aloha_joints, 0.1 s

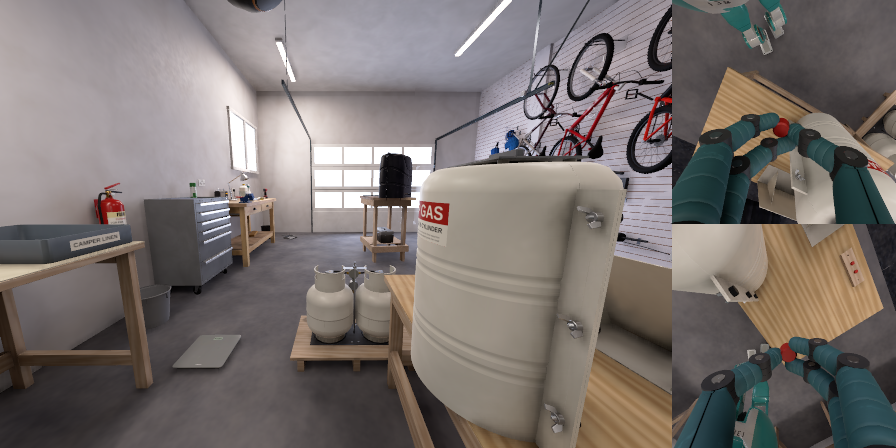R joints 123 48 -71 57 -81 113 -57, 568 -183 1216, 8 -7 -99, 8 -99 7, 3, tips 0 -9 144, 12 13 146, -12 8 146. L joints 119 38 -51 92 112 -114 -28, 376 4 1204, 1 -1 -100, 46 89 -1, 0, tips 0 11 145, 12 -13 146, -12 6 142. Torso joints 462. Base. Head 34 9. Camera 184 53 1068, 82 56 -16, 56 -83 0
[2.080, 0.656, -0.893, 1.609, 1.953, -1.996, -0.487, 0.00, 0.000, 0.011, 0.145, 0.012, -0.013, 0.146, -0.012, 0.006, 0.142, 2.151, 0.844, -1.247, 0.998, -1.420, 1.964, -1.000, 0.02, 0.000, -0.009, 0.144, 0.012, 0.013, 0.146, -0.012, 0.008, 0.146, 0.462, 0.000, 0.000, 0.000, 0.599, 0.155]

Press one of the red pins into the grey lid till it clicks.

[2.080, 0.656, -0.892, 1.610, 1.954, -1.995, -0.486, 0.00, 0.000, -0.005, 0.137, 0.012, 0.012, 0.133, -0.012, 0.011, 0.138, 2.151, 0.844, -1.247, 0.999, -1.419, 1.965, -0.999, 0.00, 0.000, 0.016, 0.129, 0.012, -0.015, 0.131, -0.012, -0.008, 0.138, 0.462, 0.054, 0.029, -0.009, 0.598, 0.155]
